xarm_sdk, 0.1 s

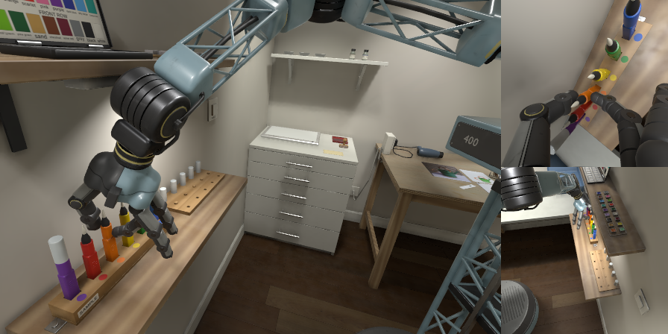R 902 42 117, 44 -13 -89, -90 -13 -42, 21, tips 0 -23 176, 30 122 159, 0 21 178, -30 124 157. Base. Camera 643 451 443, -3 -91 -41, -100 0 7
arm.set_servo_cartesian([902.1, 41.6, 116.7, -154.6, -9.9, -86.6])
arm.set_gripper_position(115)
arm.move_thumb(0.0, -22.8, 175.8)
arm.move_index(30.3, 122.2, 159.3)
arm.move_middle(0.0, 21.1, 178.2)
arm.move_ring(-30.3, 123.5, 157.3)
base.move(0.0, 0.0, 0.0)

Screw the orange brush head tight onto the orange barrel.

arm.set_servo_cartesian([902.2, 41.7, 116.7, -152.7, 0.1, -106.5])
arm.set_gripper_position(25)
arm.move_thumb(0.0, -13.9, 171.9)
arm.move_index(30.3, 114.3, 165.1)
arm.move_middle(0.0, 6.7, 172.4)
arm.move_ring(-30.3, 116.0, 162.9)
